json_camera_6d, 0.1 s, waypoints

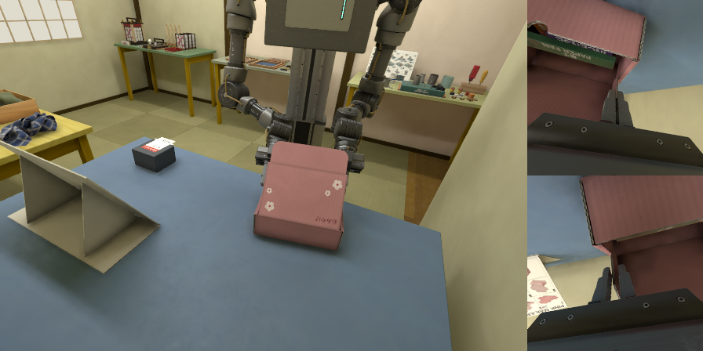R 10 22 821, -22 83 -51, 97 16 -15, 14. L 232 45 787, -20 92 -33, 98 17 -10, 2. Base. Camera 586, 6 -83 -55
{"right": {"position": [0.010, 0.022, 0.821], "rotation": [0.045, 0.530, 0.847, 0.974, 0.164, -0.155], "gripper": 0.014}, "left": {"position": [0.232, 0.045, 0.787], "rotation": [0.039, 0.344, 0.938, 0.979, 0.172, -0.104], "gripper": 0.002}, "base": [0.000, 0.000, 0.000]}

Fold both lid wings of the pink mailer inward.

{"right": {"position": [0.008, 0.036, 0.819], "rotation": [-0.008, 0.712, 0.702, 0.974, 0.163, -0.155], "gripper": 0.014}, "left": {"position": [0.232, 0.045, 0.786], "rotation": [0.036, 0.338, 0.941, 0.979, 0.178, -0.102], "gripper": 0.000}, "base": [0.000, 0.000, 0.000]}
